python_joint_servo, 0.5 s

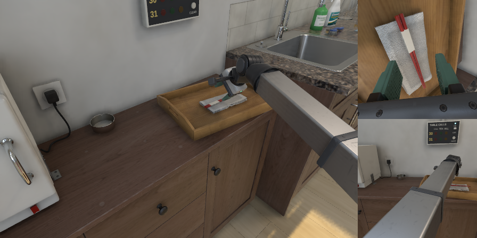R joints 22 97 248 252 10 -60 73, 1009 -403 98, 62 -8 -78, 78 -10 62, 53. Camera 487 239 530, 65 -50 -57, -63 -78 -3
arm.servo_j([0.385, 1.688, 0.248, 0.252, 0.181, -1.041, 1.278])
arm.gripper.move(0.053)

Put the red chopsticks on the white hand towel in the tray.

arm.servo_j([0.354, 1.786, 0.264, 0.267, 0.057, -1.521, 1.357])
arm.gripper.move(0.060)
